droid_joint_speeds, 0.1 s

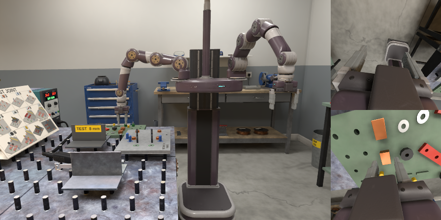R joints 97 78 -11 98 1 15 -98, 12 -608 77, 0 -1 -100, 1 -100 1, 43. L joints 12 36 22 78 0 44 -12, 509 283 279, 0 0 -100, 0 -100 0, 94. Torso joints 817. Base. Camera 1580 -249 481, -98 -3 -19, -3 100 -2

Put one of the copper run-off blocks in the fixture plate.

[0.01, 0.19, 0.02, -0.18, -0.01, -0.03, -0.01, 0.54, -0.01, 0.00, 0.00, 0.00, 0.00, 0.00, 0.01, 0.00, -0.001, 0.000, 0.000, 0.00]
